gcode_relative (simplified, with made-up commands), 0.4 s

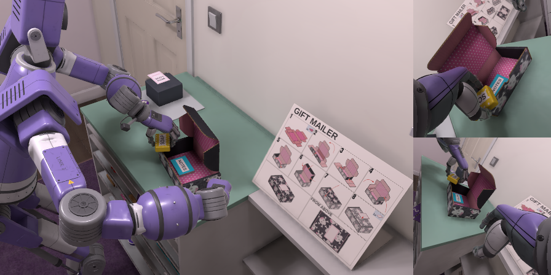R 464 -383 908, 11 17 -98, 52 83 20, 46, tips 15 16 124, 21 78 125, 4 77 126, -13 77 122. L 407 -52 898, 5 17 -98, -95 30 0, 45, tips 15 -16 124, 21 -77 126, 4 -77 125, -12 -77 121. Base. Camera 152 -1115 1817, 28 72 -64, 93 -36 1

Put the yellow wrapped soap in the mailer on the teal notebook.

T1 G91 G1 X0.0 Y0.0 Z0.0 A0.0 B0.0 C0.0 S46.0
T2 G91 G1 X48.0 Y-40.9 Z-21.4 A-0.2 B0.0 C7.8 S30.9
